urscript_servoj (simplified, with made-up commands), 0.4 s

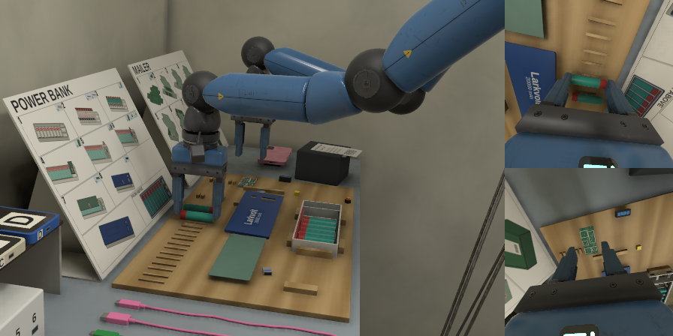R joints 5 23 82 0 -105 -92, 570 -259 83, 0 0 -100, -100 6 0, 46. L joints -19 39 47 0 -86 -70, 619 28 35, 0 0 -100, 100 1 0, 64. Torso joints 733. Base. Camera 359 1089 435, 14 -95 -28, -98 -17 7
right: servoj([0.0876, 0.4005, 1.4392, 0.0008, -1.8399, -1.6021])
right: rq_move(130)
left: servoj([-0.3342, 0.6813, 0.8154, 0.0021, -1.4972, -1.2292])
left: rq_move(81)
set_torso([0.733])
set_base([0.000, 0.000, 0.0000])

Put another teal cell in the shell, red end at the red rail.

right: servoj([0.0879, 0.3995, 1.4417, 0.0010, -1.8410, -1.6023])
left: servoj([-0.3548, 0.6048, 1.0453, 0.0019, -1.6502, -1.2085])
left: rq_move(92)
set_base([0.000, 0.000, -0.0001])
